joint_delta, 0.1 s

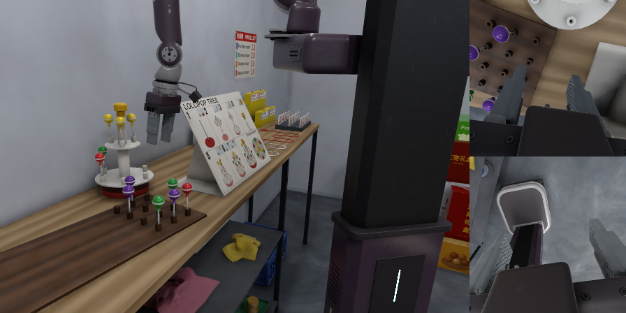R joints 13 27 7 135 0 11 -13, 329 -248 323, 0 0 -100, 0 -100 0, 94. L joints 68 49 23 110 18 -12 -35, 174 507 178, 0 16 -99, 78 -61 -10, 50. Torso joints 980. Base. Camera -768 512 401, 93 -22 -28, -22 -98 3

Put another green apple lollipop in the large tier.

R500500500500499500501500 L488555518513550378732500 B500500500
